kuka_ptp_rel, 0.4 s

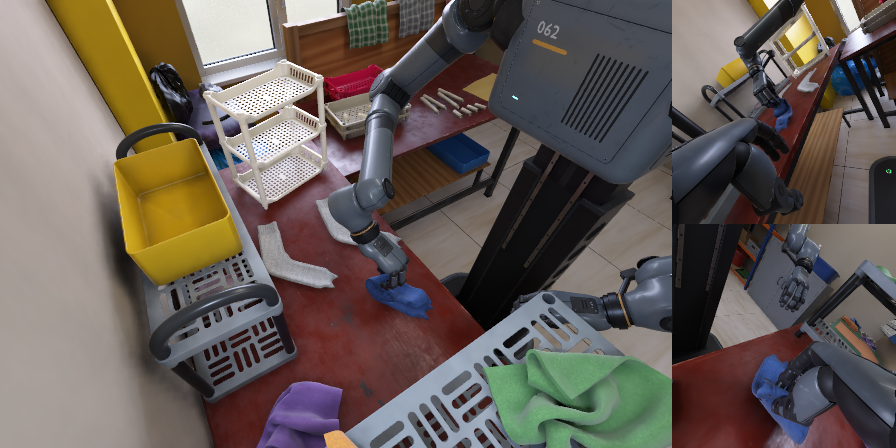R joints 14 40 -48 109 72 -69 -66, 366 -67 62, -1 2 -100, -36 93 3, 7, tips 16 33 124, 24 56 125, 6 56 125, -13 50 121. L joints -60 53 -32 125 -7 5 6, 158 177 57, 18 -17 -97, -69 68 -25, 52, tips 17 -12 124, 27 -81 124, 6 -81 124, -16 -82 121. Torso joints 756. Base. Camera 669 255 743, -30 -59 -75, -87 49 -3

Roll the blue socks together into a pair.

R: PTP_REL {A1 4.08, A2 -2.65, A3 -8.68, A4 2.83, A5 -15.27, A6 -4.91, A7 10.88}
R: GRIP(4.5)
L: GRIP(52.3)
